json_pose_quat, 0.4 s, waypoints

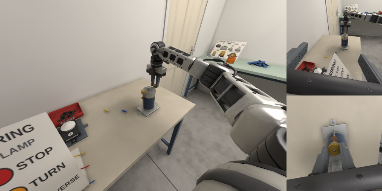R 545 -364 178, 0 0 -100, -96 -27 0, 23. L 332 315 444, 45 -87 -18, -87 -40 -29, 110. Base. Head -29 36. Camera 116 -42 477, 71 -39 -59, -49 -87 0
{"right": {"position": [0.545, -0.364, 0.178], "rotation": [0.000, -0.798, 0.603, 0.000], "gripper": 0.023}, "left": {"position": [0.332, 0.315, 0.444], "rotation": [0.248, 0.592, -0.491, 0.589], "gripper": 0.110}, "base": [0.000, 0.000, 0.000], "head": [-0.507, 0.627]}

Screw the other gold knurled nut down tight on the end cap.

{"right": {"position": [0.544, -0.364, 0.177], "rotation": [0.000, -0.434, 0.901, 0.000], "gripper": 0.000}}
